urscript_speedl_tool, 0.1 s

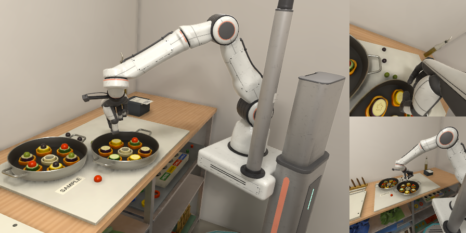R -218 519 1146, 14 99 5, -36 0 93, 14, tips 24 42 155, 25 92 157, 9 62 105, -14 57 93, -30 56 84. Base. Camera 599, 3 35 93, 100 -8 0

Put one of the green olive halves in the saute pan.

speedl(in_tool([0.144, 0.046, -0.021, 0.10, -0.24, 0.65]), a=5)
rq_move(229)
set_thumb([0.000, 0.000, 0.000])
set_index([0.000, 0.000, 0.000])
set_middle([0.000, 0.000, 0.000])
set_ring([0.000, 0.000, 0.000])
set_little([0.000, 0.000, 0.000])
set_base([0.000, 0.000, 0.00])
